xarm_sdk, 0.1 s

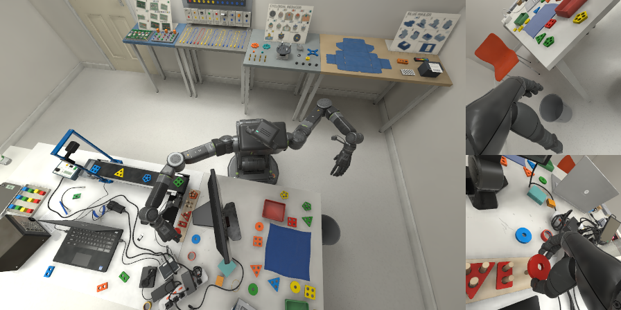R 599 -537 84, 0 0 -100, 77 64 0, 45, tips 15 17 124, 24 77 125, 5 77 125, -10 43 56, -22 42 51. L 247 471 73, 1 0 -100, -91 42 0, 96, tips 15 12 123, 21 -106 124, 4 -106 125, -13 -107 122, -28 -104 102. Base. Camera 700 -180 1163, -47 -1 -88, 5 100 -3
right.set_servo_cartesian([599.0, -536.6, 83.6, -179.9, 0.1, 129.9])
right.set_gripper_position(399)
right.move_thumb(15.2, 16.7, 124.2)
right.move_index(24.4, 76.7, 125.2)
right.move_middle(5.3, 76.9, 125.3)
right.move_ring(-10.2, 42.9, 56.1)
right.move_little(-21.8, 41.8, 51.3)
left.set_servo_cartesian([247.3, 471.2, 73.4, -179.8, 0.2, -115.0])
left.set_gripper_position(850)
left.move_thumb(15.0, 12.0, 123.1)
left.move_index(21.1, -105.7, 124.2)
left.move_middle(4.0, -106.2, 125.3)
left.move_ring(-12.5, -106.9, 121.5)
left.move_little(-28.1, -104.4, 102.2)
base.move(0.0, 0.0, 0.0)

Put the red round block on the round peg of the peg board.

right.set_servo_cartesian([598.2, -538.5, 82.3, -179.9, 0.1, 129.9])
right.set_gripper_position(269)
right.move_thumb(16.2, 33.5, 121.3)
right.move_index(23.6, 68.6, 124.0)
right.move_middle(5.3, 69.8, 123.9)
right.move_ring(-10.4, 43.2, 55.9)
right.move_little(-21.4, 41.8, 51.3)
left.set_servo_cartesian([247.4, 471.2, 73.3, -179.7, 0.2, -115.0])
base.move(0.1, -0.1, 0.0)
